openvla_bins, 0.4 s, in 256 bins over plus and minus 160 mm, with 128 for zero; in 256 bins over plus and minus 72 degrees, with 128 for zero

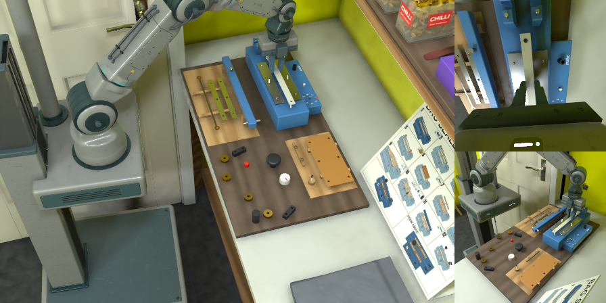R 151 -260 1894, 0 66 75, 96 -20 17, 17. Camera 1383, 0 -65 -76

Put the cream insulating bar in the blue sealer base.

128 130 131 128 128 128 1
